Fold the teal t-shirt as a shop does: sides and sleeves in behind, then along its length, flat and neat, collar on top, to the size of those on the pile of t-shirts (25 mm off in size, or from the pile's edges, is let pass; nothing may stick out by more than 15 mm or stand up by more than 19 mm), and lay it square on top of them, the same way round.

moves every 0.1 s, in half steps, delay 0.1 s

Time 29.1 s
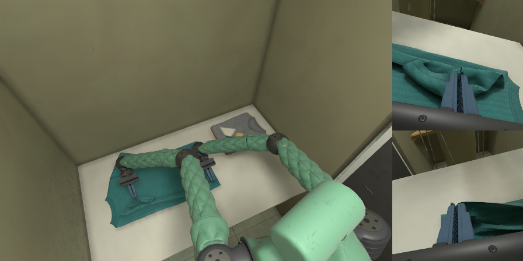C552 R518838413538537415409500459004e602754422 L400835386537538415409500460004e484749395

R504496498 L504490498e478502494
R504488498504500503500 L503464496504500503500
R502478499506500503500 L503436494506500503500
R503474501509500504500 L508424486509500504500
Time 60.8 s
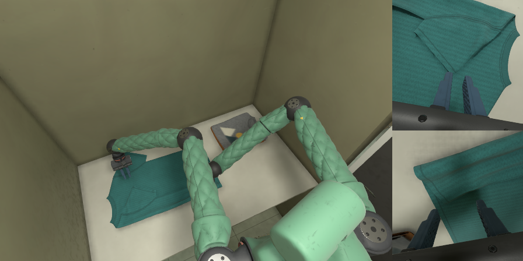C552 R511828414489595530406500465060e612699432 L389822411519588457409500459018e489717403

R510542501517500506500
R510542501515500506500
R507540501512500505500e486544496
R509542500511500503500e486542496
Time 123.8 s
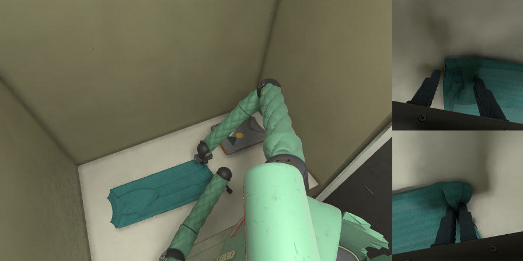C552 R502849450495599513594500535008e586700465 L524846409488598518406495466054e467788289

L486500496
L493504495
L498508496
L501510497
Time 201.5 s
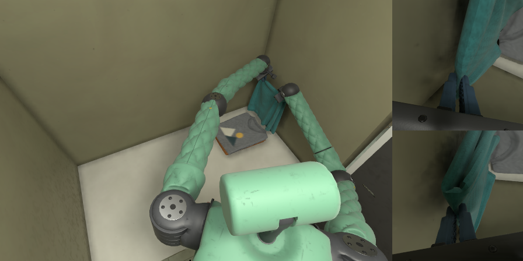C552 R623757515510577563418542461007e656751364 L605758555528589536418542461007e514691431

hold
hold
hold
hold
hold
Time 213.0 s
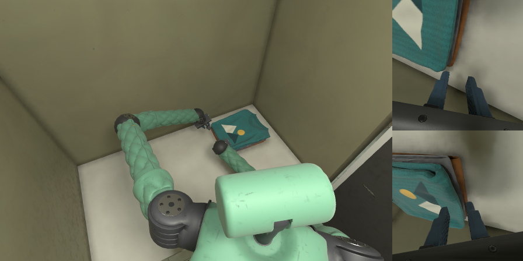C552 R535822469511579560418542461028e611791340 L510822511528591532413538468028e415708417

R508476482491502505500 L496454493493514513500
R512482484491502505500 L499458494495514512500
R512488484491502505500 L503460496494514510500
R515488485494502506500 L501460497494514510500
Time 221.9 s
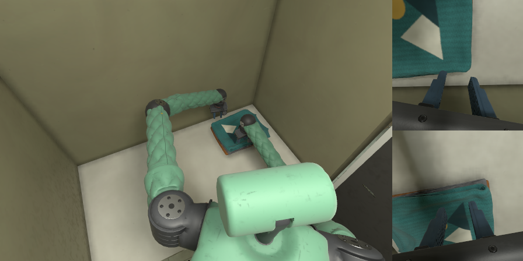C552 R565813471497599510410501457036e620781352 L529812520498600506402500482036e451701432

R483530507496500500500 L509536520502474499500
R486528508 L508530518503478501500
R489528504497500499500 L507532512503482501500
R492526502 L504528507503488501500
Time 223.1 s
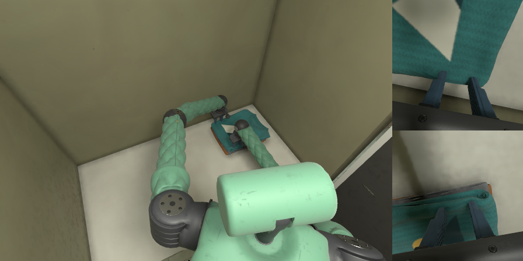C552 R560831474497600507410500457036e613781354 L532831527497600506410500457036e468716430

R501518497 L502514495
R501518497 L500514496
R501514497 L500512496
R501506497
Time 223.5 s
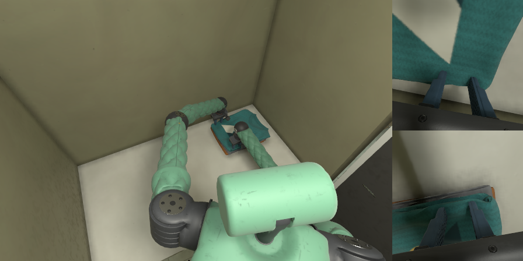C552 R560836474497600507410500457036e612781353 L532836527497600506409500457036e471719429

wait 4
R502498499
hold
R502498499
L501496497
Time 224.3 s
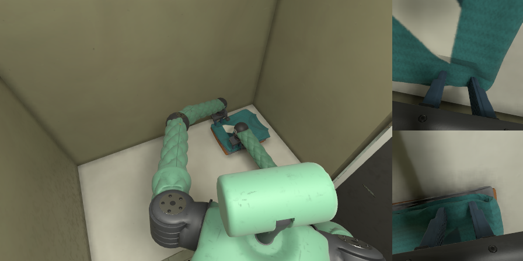C552 R560837474497600507410500457036e612781353 L532837527497600506409500457036e471720429

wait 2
R501502497 L500500496
R501504497 L500504496e549520494
R501504497 Le547520495
R501500497
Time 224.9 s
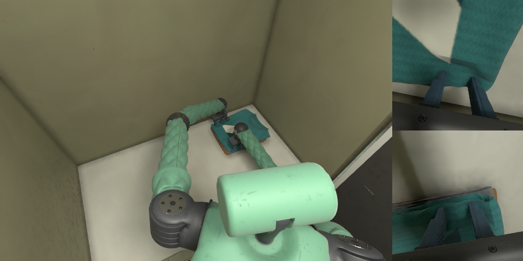C552 R560838474497600507410500457036e611781353 L532838527497600506410500457036e472720429

R501492497 L503490496
R501484497 L501482497
R502480499 L501478497
R502478499 L501476497
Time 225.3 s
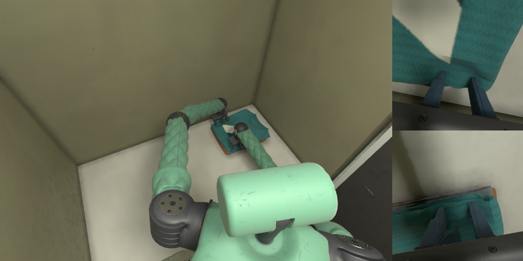C552 R560837474497600507410500457036e612781353 L532837527497600506409500458036e472719430

R503476496 L503472496
R503474496 L503472496
R503474496 L503472496
R502474499 L503472496
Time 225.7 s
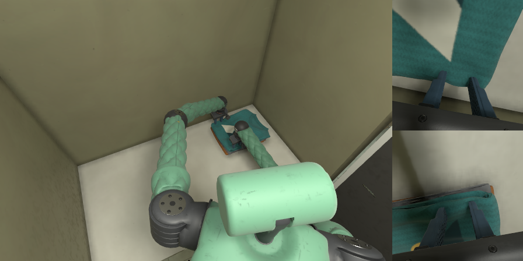C552 R560833474497600507410500457036e613781353 L532833527497600506410500457036e469716430

R504472500 L504470498
R507470501 L506470499
R513468502503500501500 L513468499
R515468503504500503500 L516466500
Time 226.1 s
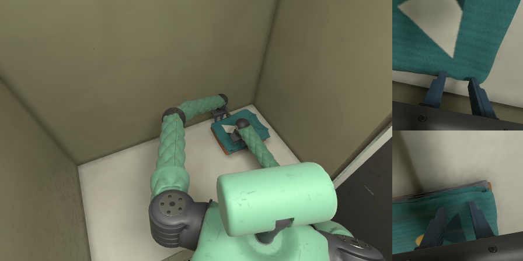C552 R560828474497600507410500457036e614780354 L532828527497600506409500457036e467713431

R518466504504500503500 L519464501
R518468504504500503500 L519464501e545500503
R513478502 L513476499
L506488499
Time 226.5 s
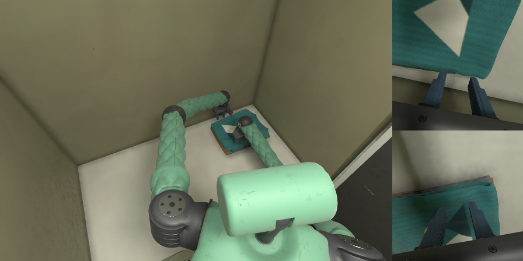C552 R564822476496599509410500457036e617780354 L536822528497600506410500457036e468710432

L500498496
R501496497
R504496498 L504496498
R515498503 L514496504503500501500
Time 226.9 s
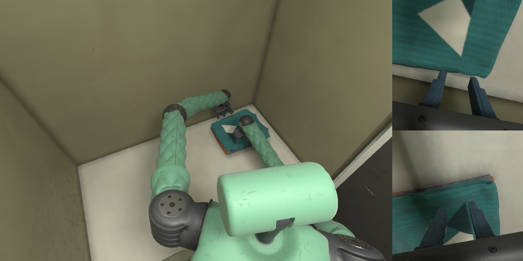C552 R564821476496599510410500457036e617780354 L536821528497600506410500457036e468709432

R527500508 L524496510
R534500511 L530498513
R534500511 L530498513501500502500
R533500509 L532498512504500503500
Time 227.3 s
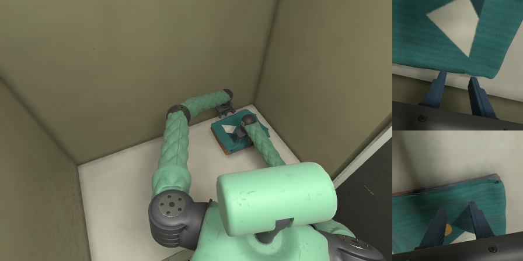C552 R568821477496599510410500457036e619779355 L540821530497600507410500457036e474711432

R530500509 L528496514
R531498510 L528496514
R531498510 L527494512503500501500
R534500511 L529496511
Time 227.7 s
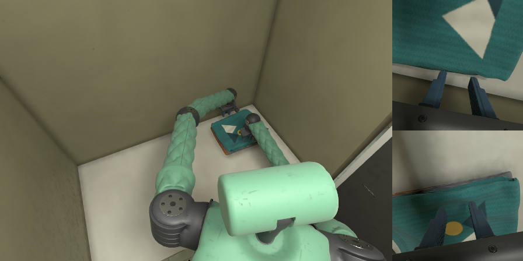C552 R575822480496599510410500457036e621777356 L547822535496600508410500457036e485714431

R531500510 L527496508
R521498505 L518494499
R507496501
L495490491503500501500
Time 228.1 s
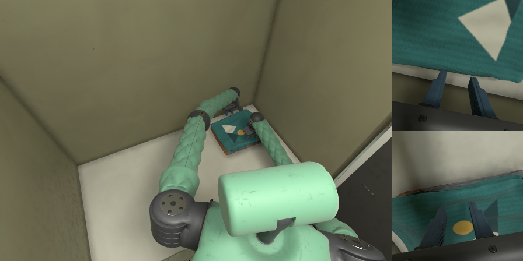C552 R581822483495599510410500457036e624776356 L552823538496600508410500457036e497717429

L494490489
hold
hold
R502506499504500503500 L501500493509500504500
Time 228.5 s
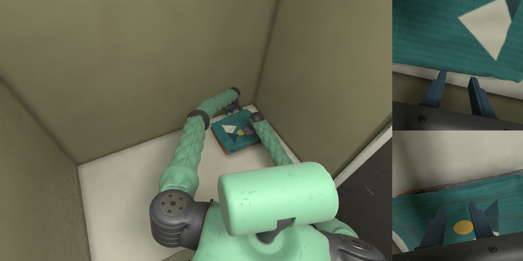C552 R581822483496599510410500457036e624776356 L552822538496600509410500457036e496717429

R502514499509500504500 L499510494516500509500
R501518497509500504500e500500500 L498512496519500510500
R499514498509500504500 L500510496516500507500
R502516499506500503500 L497512495513500507500
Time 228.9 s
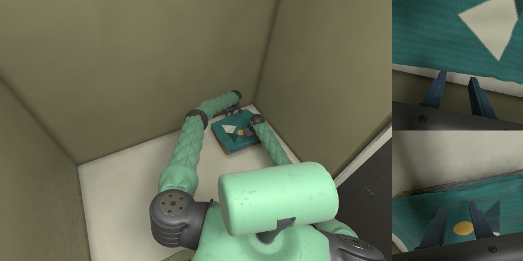C552 R581825483494599514410500457036e625778354 L552825538491598518410500457036e493716430

R501520497504500503500 L499514494512500505500
R502518499504500503500 L499514494
R501518497 L500514496505500502500
R501516497503500501500 L500512496
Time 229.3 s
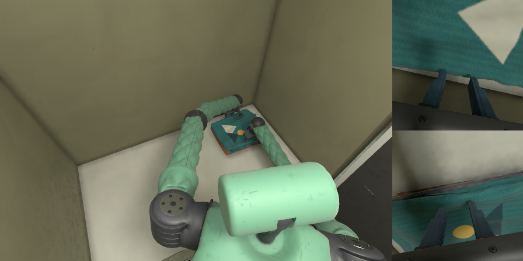C552 R581830483492598517410500457036e625779352 L551829538488596525410500457036e493717429

R501516497 L501512493504500503500
R501518497 L501512493
R501518497 L501512493
R501518497 L498510492503500501500
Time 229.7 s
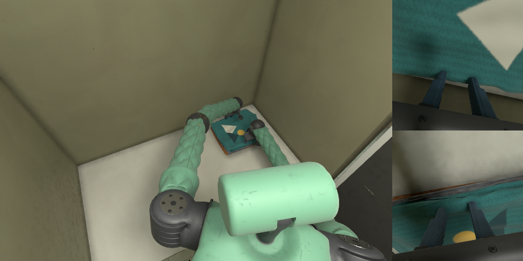C552 R581834483491598518410500457036e624780351 L551834538487595527410500457036e496721428

R501516497 L498508492
L500502491
R501502497503500501500
hold
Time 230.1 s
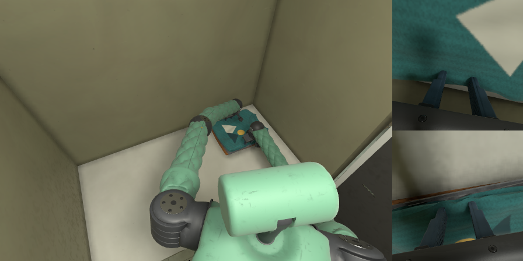C552 R581837483491598518410500457036e623780351 L551837538487595527410500457036e498724426

R501496497500500500500 L498490492
R499486498 L499482494
R499478498 L499472494e540506494
R501472497 L501468493
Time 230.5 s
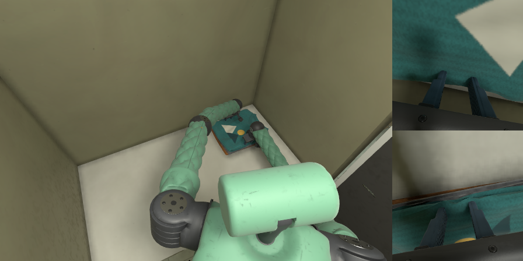C552 R581837483491598519410500457036e624780351 L551836538487595528410500457036e498723427

R501470497 L500464496499502498500
R501470497 L501468493
R501472497 L499468494
R502470499 L501468493
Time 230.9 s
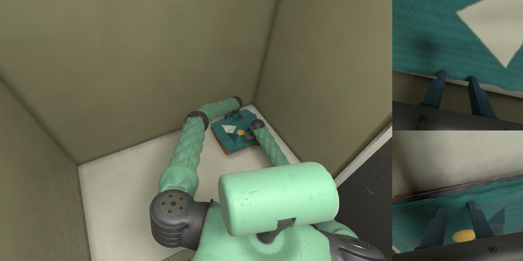C552 R581832483491598519410500457036e625780351 L551831538488595527409500458036e494717429

R504472498 L499470494498500501500
R504482498 L500480496
R501492497
hold
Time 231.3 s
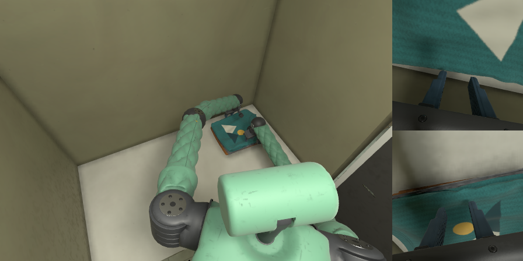C552 R581827483491598519410500457036e626779352 L551827538487596526409500458036e491714431

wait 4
L500492496
hold
hold
hold
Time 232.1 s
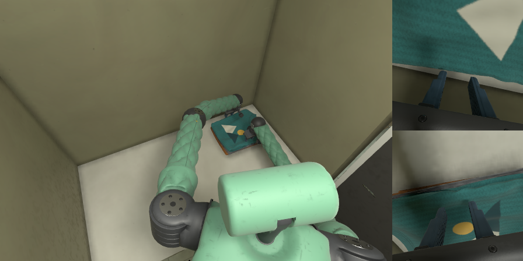C552 R581827483491598519410500457036e625779352 L551827538487596526409500458036e491714431

R503482494500500500540 L494480489500504500540
R503470489500500500540 L489464483497508499540
R504462486502500499540 L483454482496510500540
R502466487502500499540 L486456478494510501540e494488501
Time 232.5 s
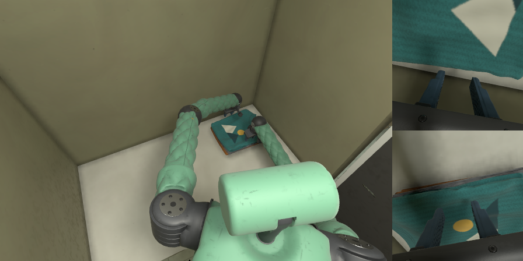C552 R581824482491598519410500457044e626779351 L550824537488596526408500460041e486711432

R505464488500500500540 L484456479494512501540e492484502
R504466486500500500526 L487456480495512498529
R505466488 L483458477495514498500
R502468487 L485458476494514501500
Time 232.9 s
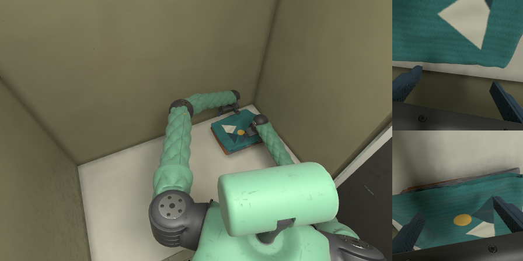C552 R582817480492598520410501457110e629779350 L546814532491597523405498469110e476703434

R502468487 L484458475494514501500
R504468486499500498500 L484456475496516500500
R506470485501500497500 L481460474496516500500
R504470486 L483460473494518501500
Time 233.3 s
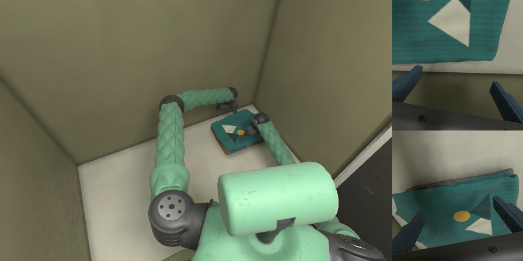C552 R582810478493598520410502457110e630779350 L542807528493598520402497480110e466697435

R504470486 L483458473494518501500e487488501
R504470486 L485458472496518500500e484488500
R504470486 L482458471496520500500e481488499
R504470486 L481460469494520501500
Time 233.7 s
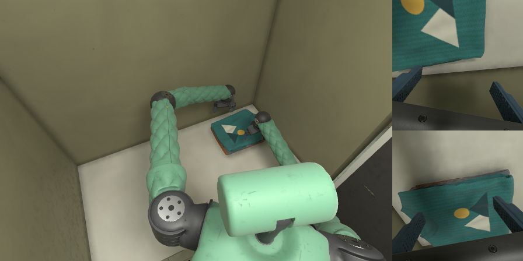C552 R583805475493598520410503457110e632779349 L538799523495598518400496494110e457690434

R504470486502500499500 L481460469494522501500
R504472486 L484460470496522500500
R504472486 L481460469496522500500
R504472486 L481460469496522500500
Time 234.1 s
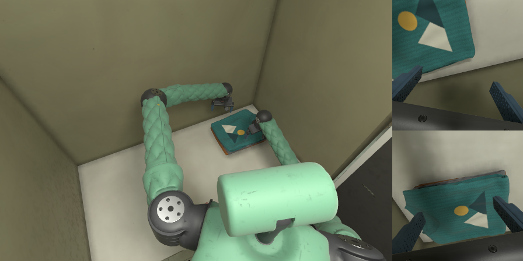C552 R583799473494598521410503457110e634779348 L534791517497599515401496510110e447685433

R504472486 L481460469496524500500e482490496
R504472486501500497500 L480460468496526500500e482488496
R504472486 L482460467496526500500e481490494
R504472486 L482458467496526500500
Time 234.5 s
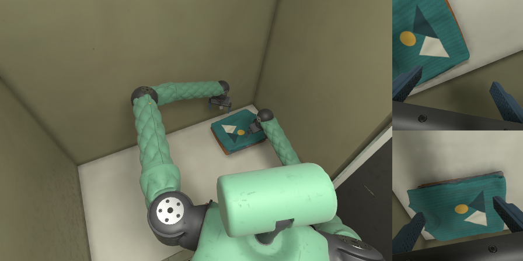C552 R584794471495598521410505457110e635779348 L530783511500599512404496528110e438680431

R503472485 L480460463496528500500
R503474485 L480462463497528499500
R501472486502500499500 L480460463497528499500
R504474486 L480460463497530499500
